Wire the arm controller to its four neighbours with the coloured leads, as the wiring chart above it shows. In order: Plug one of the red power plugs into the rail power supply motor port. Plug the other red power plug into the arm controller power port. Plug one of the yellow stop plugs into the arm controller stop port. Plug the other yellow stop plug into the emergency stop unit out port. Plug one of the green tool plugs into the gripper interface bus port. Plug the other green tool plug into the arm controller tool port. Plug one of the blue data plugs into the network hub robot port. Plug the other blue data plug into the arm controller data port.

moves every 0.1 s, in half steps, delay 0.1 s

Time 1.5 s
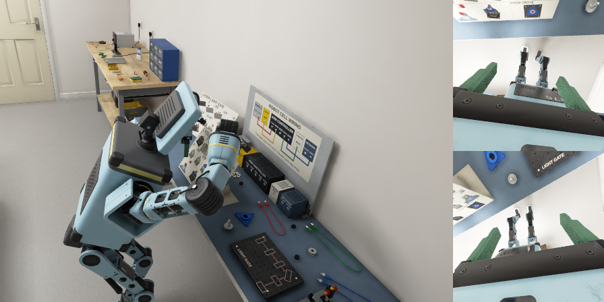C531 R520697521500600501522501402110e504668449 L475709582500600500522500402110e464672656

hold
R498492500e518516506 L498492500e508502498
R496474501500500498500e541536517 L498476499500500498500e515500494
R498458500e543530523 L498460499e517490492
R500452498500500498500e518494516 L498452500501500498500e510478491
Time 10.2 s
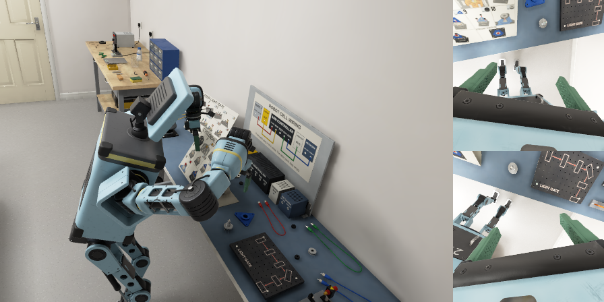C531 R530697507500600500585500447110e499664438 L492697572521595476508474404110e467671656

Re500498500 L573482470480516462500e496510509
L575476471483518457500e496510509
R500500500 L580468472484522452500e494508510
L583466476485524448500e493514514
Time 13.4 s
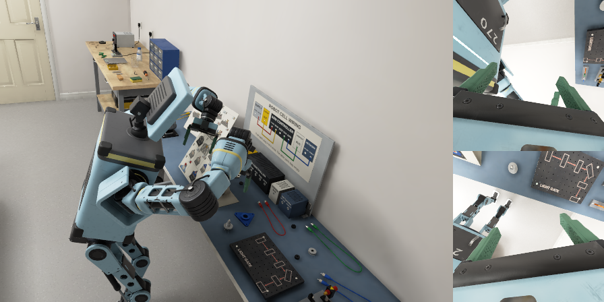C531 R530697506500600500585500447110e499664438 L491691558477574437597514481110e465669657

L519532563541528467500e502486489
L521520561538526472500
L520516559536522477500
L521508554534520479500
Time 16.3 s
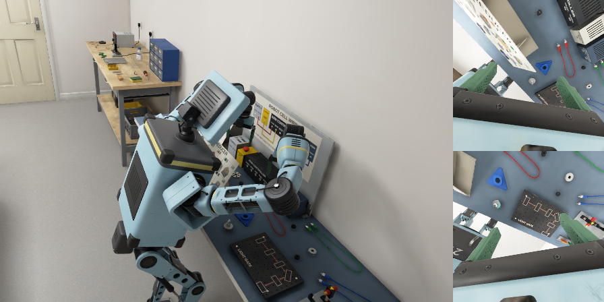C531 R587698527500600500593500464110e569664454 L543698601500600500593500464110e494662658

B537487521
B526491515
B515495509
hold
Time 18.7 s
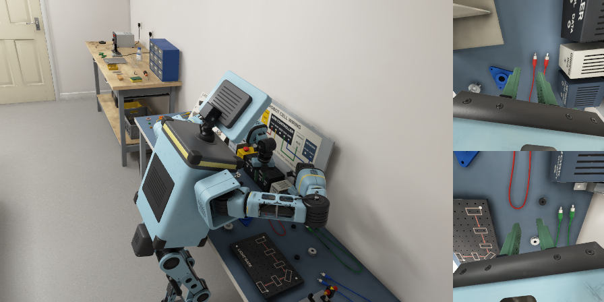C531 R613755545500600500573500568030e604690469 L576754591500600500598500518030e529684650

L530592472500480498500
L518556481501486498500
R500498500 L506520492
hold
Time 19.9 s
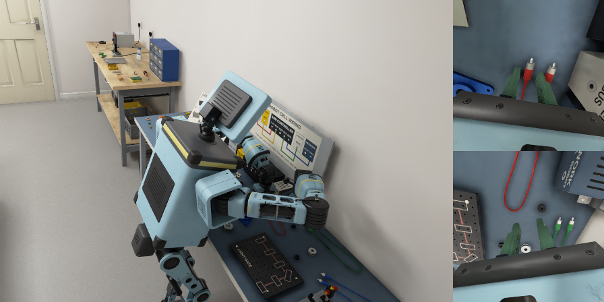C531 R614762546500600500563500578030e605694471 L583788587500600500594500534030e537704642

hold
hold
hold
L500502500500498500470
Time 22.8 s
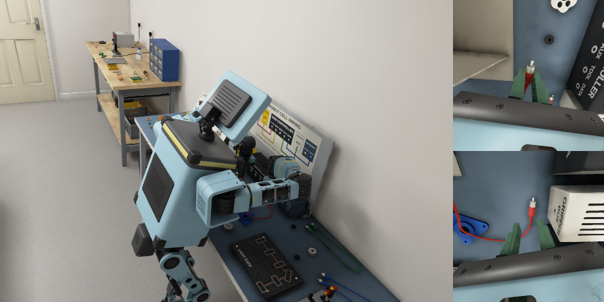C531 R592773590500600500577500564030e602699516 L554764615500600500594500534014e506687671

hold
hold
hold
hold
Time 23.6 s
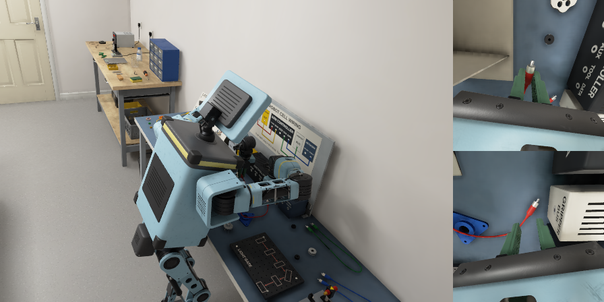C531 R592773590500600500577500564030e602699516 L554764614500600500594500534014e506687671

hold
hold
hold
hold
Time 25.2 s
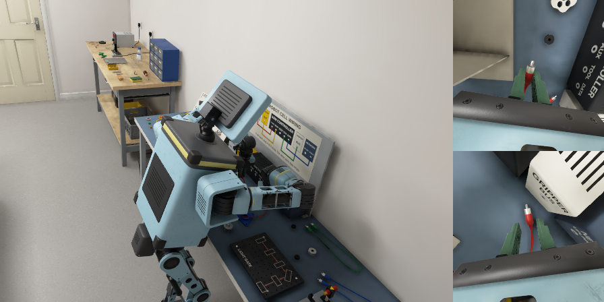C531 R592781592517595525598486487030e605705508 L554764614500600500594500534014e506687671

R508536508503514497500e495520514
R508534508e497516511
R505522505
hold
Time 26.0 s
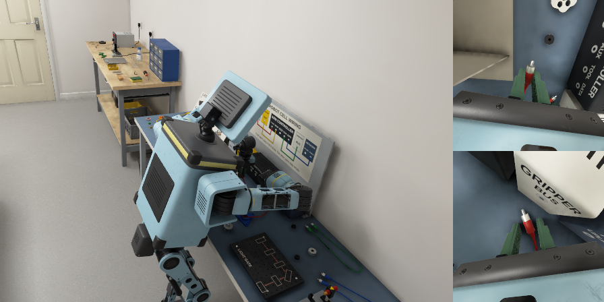C531 R593789593522594525596484475029e604710511 L554764614500600500594500534014e506687671

R469508501476500520500
R467506502477500522500
R466506502477500522500
R467504502478500520500
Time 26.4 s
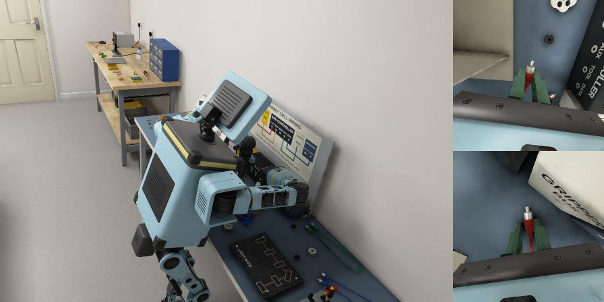C531 R588790594508599509597494476021e602710517 L554764614500600500594500534014e506687671

R480504501487500514500
R492506502
hold
hold
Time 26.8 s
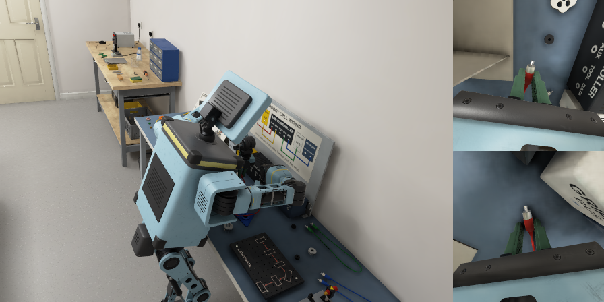C531 R584790594500600500597500477021e599712522 L554764614500600500594500534014e506687671

hold
R500502500500498500480
R500500500
hold
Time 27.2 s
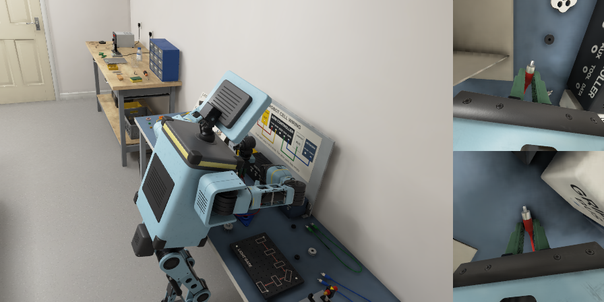C531 R584790594500600500597500477014e599712522 L554764614500600500594500534014e506687671

hold
R500500500
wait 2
R500452500500502500500e505466497 L500498500
R501406498500504500500e510440489 L500494502500504500500
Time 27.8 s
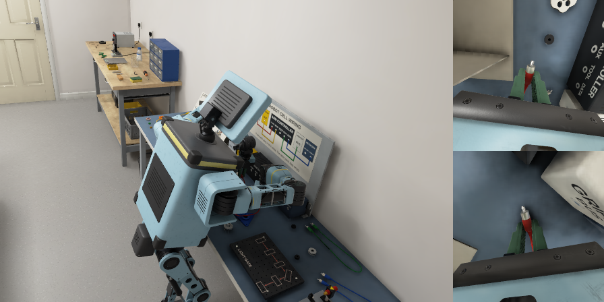C531 R584790594500600500597500477014e599712522 L554764615500600500594500534014e506687671

R504386485500510500500e512432474 L503478503500518500500
R507400468498520500500e513442462 L505462505500534500500
R513402454500530500500e516442449 L510442506500550502500
R515406443500538502500e516446438 L510430508499562502500
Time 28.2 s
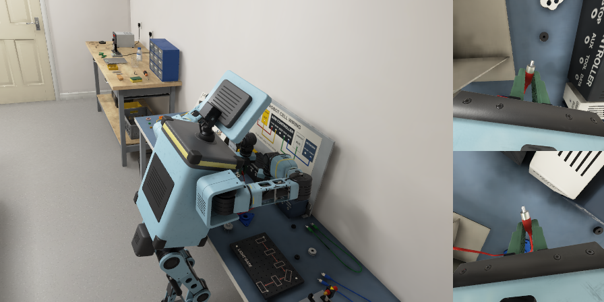C531 R585767589501600500594499467014e602699517 L555758615500600500599500517014e505685671

R516406438499540502500e511448436 L511424510499568502500
R518404438498540500500e505444435 L511422512500568502500
R516406440500540500500 L511424512500568502500
R516406438500542500500 L511424512500568502500
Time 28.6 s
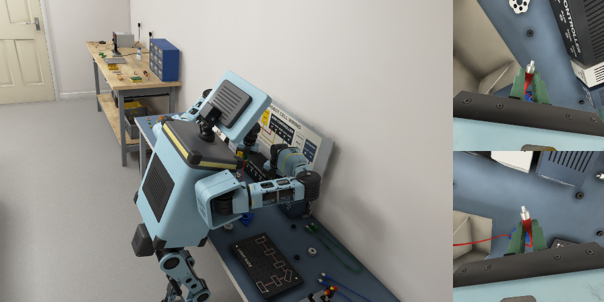C531 R589747576501600500581500441014e605687503 L557742618500600500595500468014e502679671

R516408438499542502500 L511422510500568502500
R516408438499540502500 L511424510500568502500e496474493
R518406438500540500500 L511422510500568500500e496476493
R516412438500538500500 L507428513500564500500e497480495
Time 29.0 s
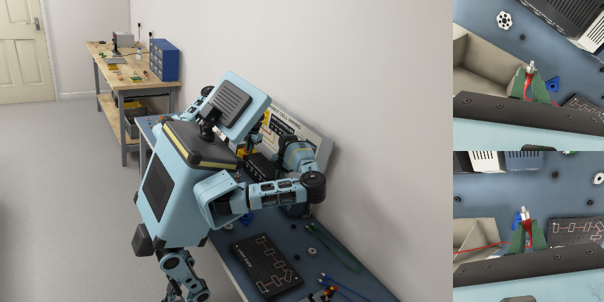C531 R592727563500600500559500419014e604678488 L559725620500600500567500426014e501674670

R511444442500524500500 L487454522500542502500
R506484447 L468488528
R503498468498502500500 L476500520
R500500490
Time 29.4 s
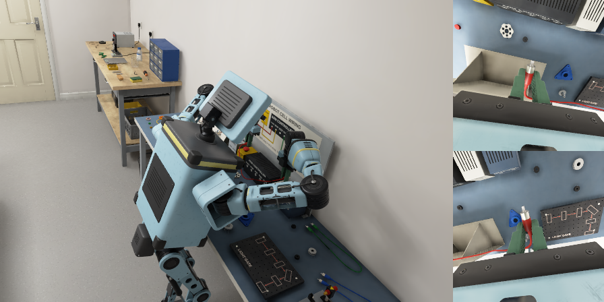C531 R595717551500600501547500412014e601673475 L556717625500600500547500412014e496672671

L500500500500500500500
hold
hold
R500500500 B500501500
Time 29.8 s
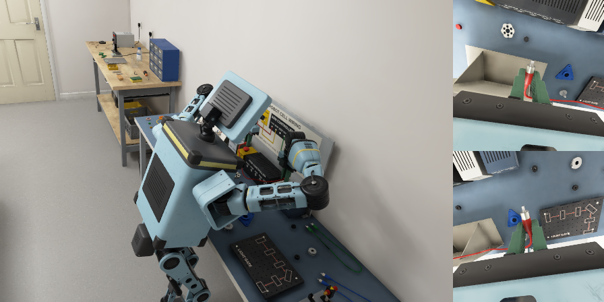C531 R594717551500600500546500411014e601674474 L556717625500600500547500412014e495672672

B500503500
B500507500
B500511500
B500514500
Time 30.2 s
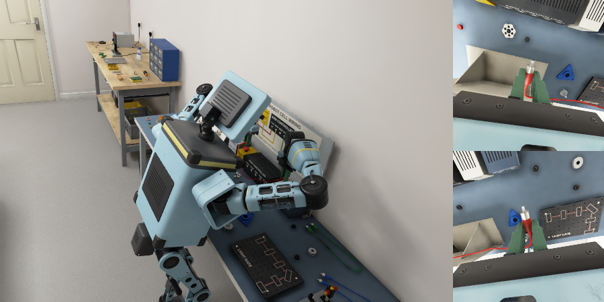C531 R594717552500600500547500411014e600674476 L555717626500600501547500412014e495672673

B501517500
B501521500
B501524500
B500526500
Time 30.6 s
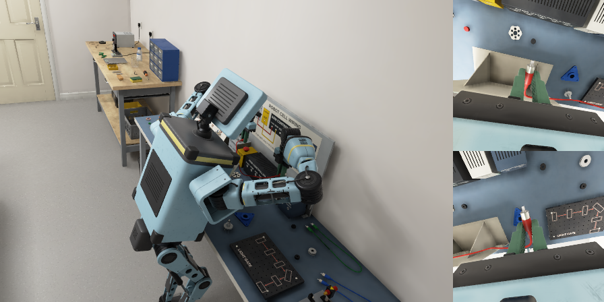C531 R590717559500600500547500411014e597674482 L551717633500600500547500412014e492672679

B501529500
L498500500 B501532500
B501533501
B501535501
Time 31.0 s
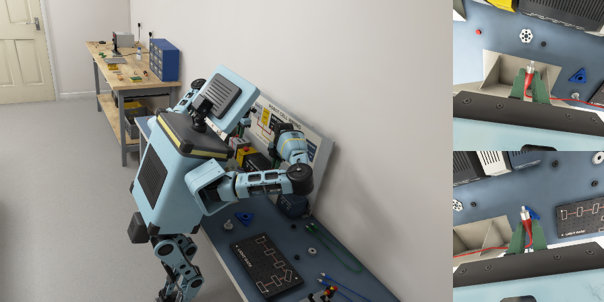C531 R584717571500600500547500411014e592674493 L545717645500600500547500412014e486672690

B501537500
B501538500
B501539500
B501539500
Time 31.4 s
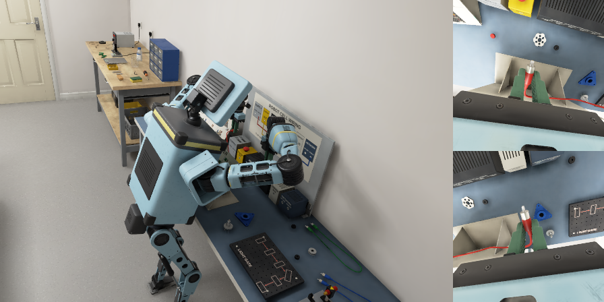C531 R577717586500600500547500412014e585674507 L538717660500600500547500412014e479672705

B501539500
B501539501
B501539501
B501538500
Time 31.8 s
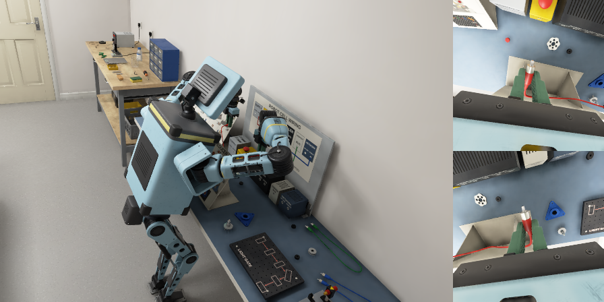C531 R570717601500600500547500412014e577674523 L530717675500600500547500412014e471672720

B501537500
B501535500
B501533500
B501531500
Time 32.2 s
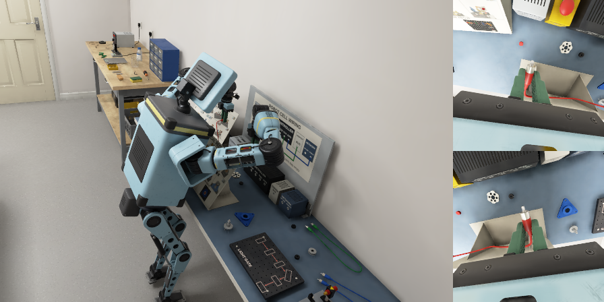C531 R563717615500600500547500412014e570674537 L523717689500600500547500412014e464672734

B501529500
B501526500
B501523500
B501520500
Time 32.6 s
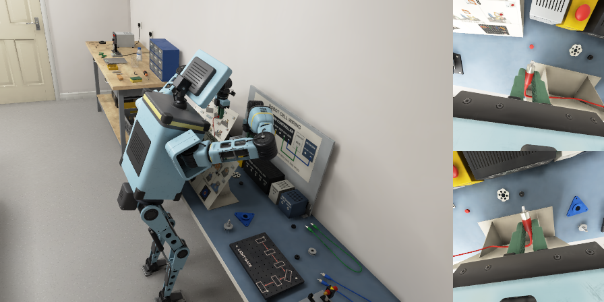C531 R557717626500600500547500412014e565674548 L518717700500600500547500412014e458672745

B500517500
B500513501
B500510501
B500506500
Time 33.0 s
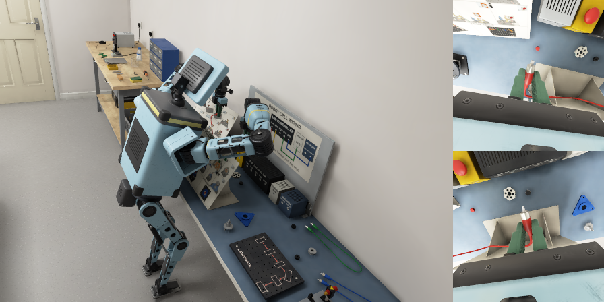C531 R554717632500600500547500412014e561674555 L515717706500600500547500412014e455672752

hold
hold
hold
hold
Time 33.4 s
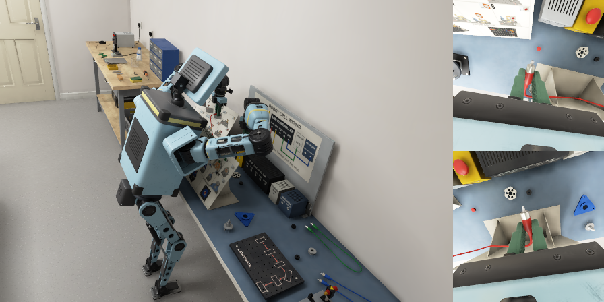C531 R554717633500600500547500412014e561674556 L515717707500600500547500412014e454672753

hold
R531504517 L534506512
R556512534 L563514522
R544534539 L555534515
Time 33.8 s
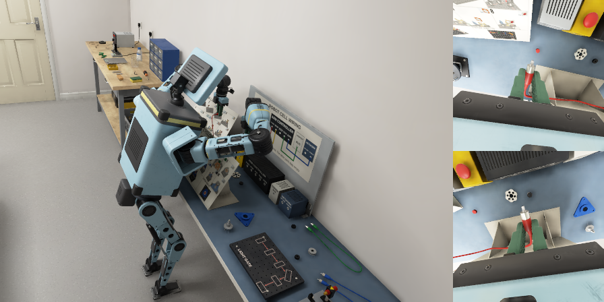C531 R558718635500600500547500412014e561674558 L519718708500600500547500412014e456673753

R517552535 L532552505
R492568533 L511570495e513528503
R481580533e510526531 L504580491e511530503
R480590536 L504586491e513534503
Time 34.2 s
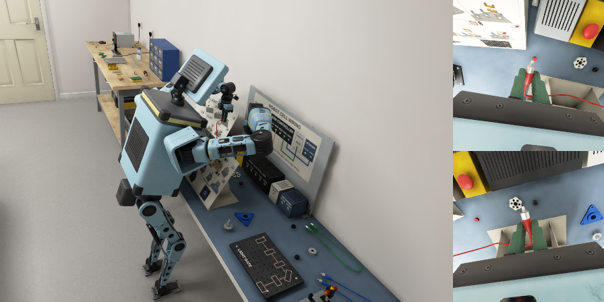C531 R560730643500600500547500412014e563679565 L525730709500600500547500412014e462678752

R482588537 L506586492e513536503
R486586534 L506582492e515536501
R487586532 L504578493500502500500e513536501
R491584529 L505572497e512534499
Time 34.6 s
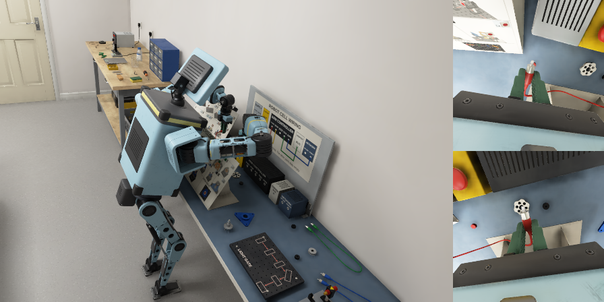C531 R557749650500600500547500412014e565686573 L527748707500600500547500412014e465685752

R493588529 L506572501e512536499
R496582528 L509564504e508530500
R499576523 L507558504
R499546515 L502534501
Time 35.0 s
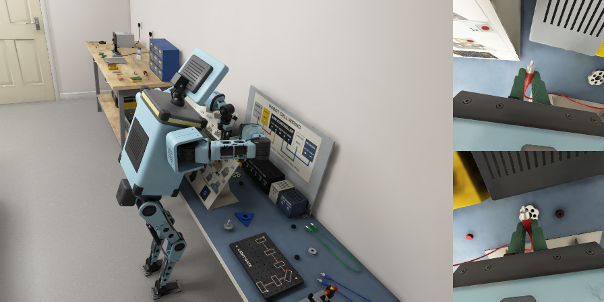C531 R555767656500600500547500412014e566696581 L528763707500600500547500412014e467693752

R499516504
L500500500
R500500498 L500500500
hold
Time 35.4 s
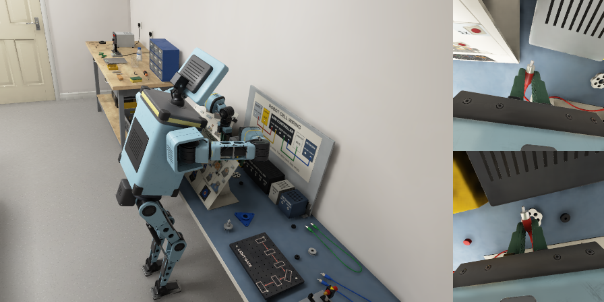C531 R555771657500600500547500412014e566699583 L528766707500600500547500412014e468695752

R500504500 L503502497
R502526500 L512514483
R502546500 L525528467
R502534500 L532534461
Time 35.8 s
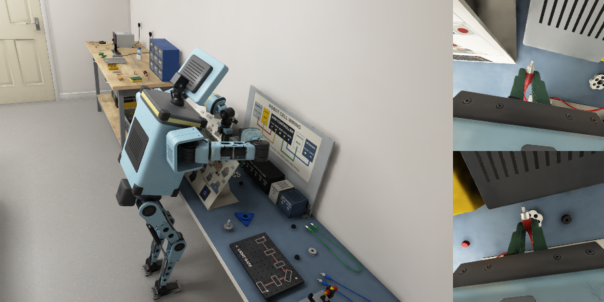C531 R555775658500600500547500412014e566700583 L530768705500600500547500412014e470696751

R502512500 L532534461
L530534462500500498500
R500500500 L528534464
R507504502 L524524480
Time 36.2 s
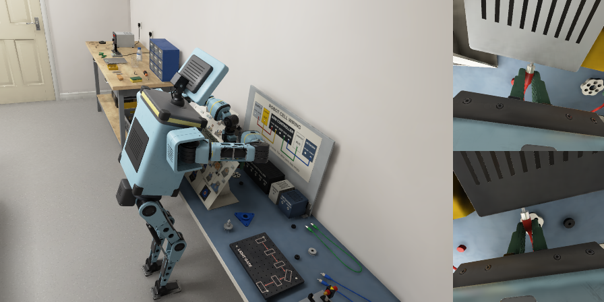C531 R556778657500600500547500412014e566703583 L537776696500600500547500412014e478700744

R512506505 L518514498
R510504508 L512506505
R508502506 L507500504
R507500504 L507498504
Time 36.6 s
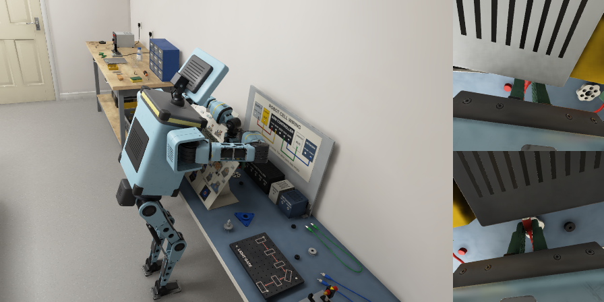C531 R558779659500600500547500412014e566704584 L540778696500600500547500412014e482703741

R510500506 L512500505
R512500507 L514500507
R516500506 L516498506
L514498507
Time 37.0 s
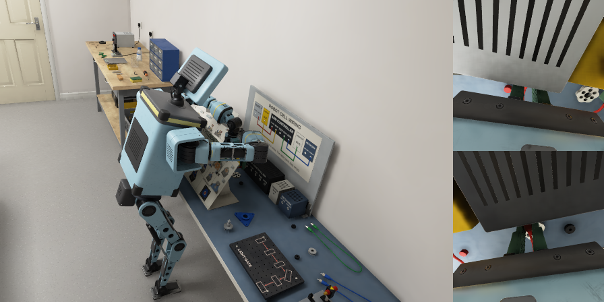C531 R559779659499600500547500412014e565704585 L542778696499600499547500412014e482703741

hold
R512502505
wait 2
R514502507 L514500507
R518502508 L518500508
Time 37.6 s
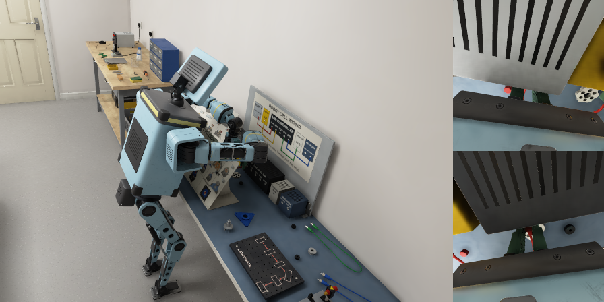C531 R559779660499600500547500412014e565704585 L542778697499600499547500412014e483703740

R521502509 L521500509
R523502511 L523500511
R523502511
hold
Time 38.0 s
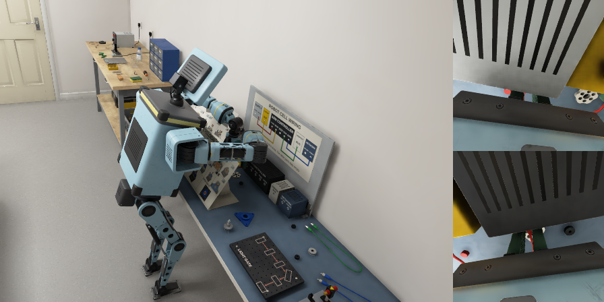C531 R561779660499600499547500412014e565705586 L543778697498600499547500412014e483704740

hold
R506502501e500490498 L507498502
R497502497 L500498498
R495500495 L497498497
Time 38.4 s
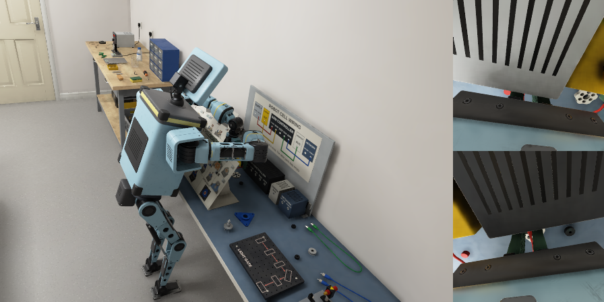C531 R561779660499600500547500412014e565704586 L543778697499600499547500412014e483704740

L497498497
hold
R495500497
R495500497498500500517 L497498497500500500517
R498500499 L500498498
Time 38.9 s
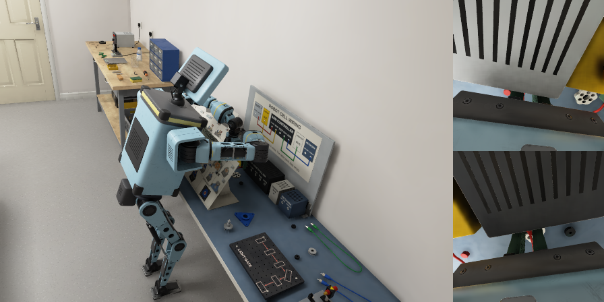C531 R561779660500600501547500412014e565703585 L543778697500600500547500412014e483703740

R500500498 L502498500
hold
R502496501 L500496500
R498466499 L496468499
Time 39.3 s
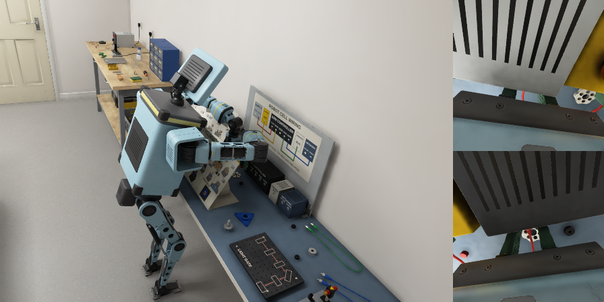C531 R560779660500600500547500412031e565703585 L543778697500600500547500412031e483703740

R490434494 L489434497
R482422486 L480422493e486450512
R476428477 L468428493
R473432472e501456469 L461432493
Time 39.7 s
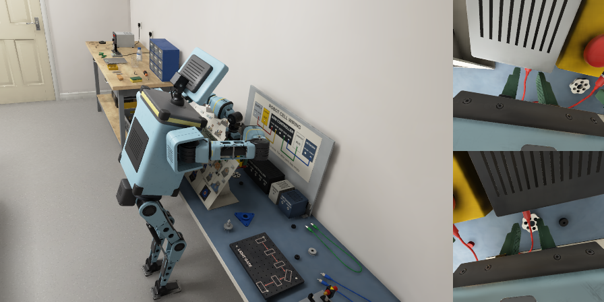C531 R558767658500600500547500412031e566698583 L541767696500600500547500412031e481696742

R470436470 L459436493
R480460478 L472460496
R492488492
L500500500
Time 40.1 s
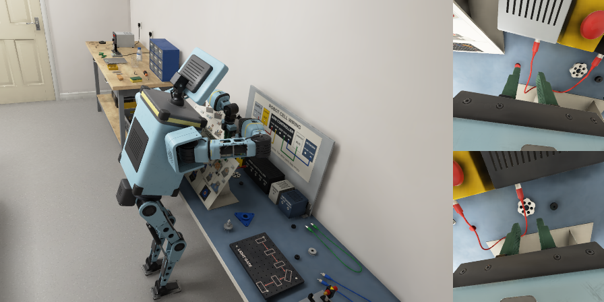C531 R553755653500600500547500412031e566690577 L533754695501600500547500412031e476689745

hold
hold
hold
hold
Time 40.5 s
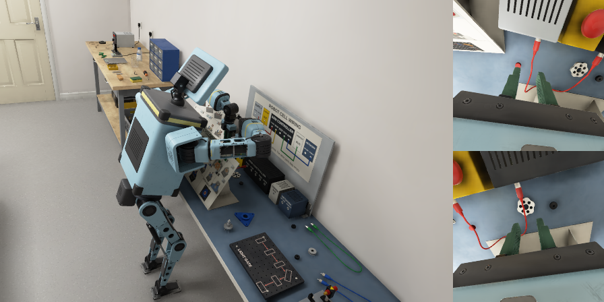C531 R553755653500600500547500412031e566690577 L533754695500600500547500412031e476689745

B500504502
B499509505
B499513508
B498517510
